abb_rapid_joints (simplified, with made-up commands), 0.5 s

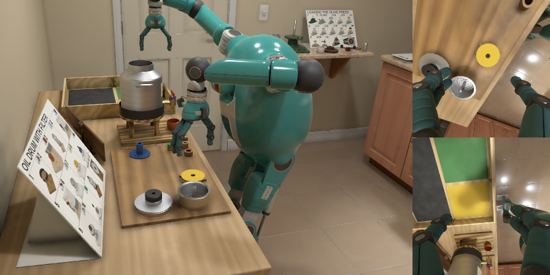R joints 110 98 -72 111 116 -105 -136, 363 -360 274, 0 -1 -100, -100 5 0, 108, tips 0 -63 145, 12 62 147, -12 62 146. L joints 76 104 -60 113 -76 86 -127, 383 421 146, 3 1 -100, -92 -38 -3, 107, tips 0 63 145, 12 -61 146, -12 -62 146. Torso joints 472. Base. Camera 675 1483 683, -27 -87 -42, -96 28 4
T_ROB_R: MoveAbsJ [110.4,98.4,-72.0,111.3,115.9,-105.0,-135.9], v10, fine, tool0;
T_ROB_R: g_MoveTo 107.8;
T_ROB_R: Set_thumb [0.0,-62.9,145.4];
T_ROB_R: Set_index [11.5,62.1,146.6];
T_ROB_R: Set_middle [-11.5,61.9,146.5];
T_ROB_L: MoveAbsJ [76.2,103.6,-59.8,113.1,-75.7,86.2,-127.3], v10, fine, tool0;
T_ROB_L: g_MoveTo 107.3;
T_ROB_L: Set_thumb [0.0,62.9,145.4];
T_ROB_L: Set_index [11.5,-61.5,146.4];
T_ROB_L: Set_middle [-11.5,-61.7,146.3];
Set_torso [471.8];
Set_base [0.0,0.0,0.0];

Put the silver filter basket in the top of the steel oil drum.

T_ROB_R: MoveAbsJ [110.3,98.5,-72.0,111.4,115.9,-104.7,-135.8], v10, fine, tool0;
T_ROB_R: g_MoveTo 108.2;
T_ROB_R: Set_thumb [0.0,-63.1,145.3];
T_ROB_R: Set_index [11.5,63.2,146.4];
T_ROB_R: Set_middle [-11.5,62.7,146.4];
T_ROB_L: MoveAbsJ [71.8,101.4,-64.7,93.5,-76.4,83.8,-141.7], v300, fine, tool0;
T_ROB_L: g_MoveTo 108.2;
T_ROB_L: Set_thumb [0.0,62.9,145.5];
T_ROB_L: Set_index [11.5,-61.6,146.7];
T_ROB_L: Set_middle [-11.5,-62.0,146.4];
